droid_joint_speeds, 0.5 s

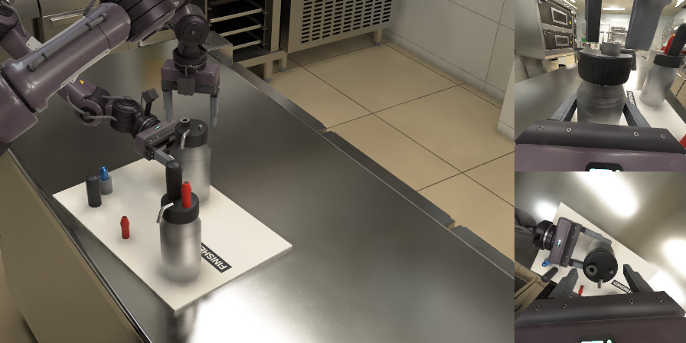R joints 118 10 -128 76 -65 34 -65, 573 -84 1080, 0 0 -100, 63 -78 0, 83. L joints 73 23 -123 68 32 29 -96, 574 -85 977, 18 -97 -14, -98 -18 0, 77. Torso joints 811. Base. Camera -250 -1201 1890, 56 61 -56, 76 -65 4

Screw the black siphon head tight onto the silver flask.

[-0.11, 0.01, 0.00, -0.01, 0.04, -0.10, -0.98, 0.41, 0.00, 0.00, 0.00, 0.00, 0.00, 0.00, 0.00, 0.39, 0.001, 0.000, 0.000, 0.000]
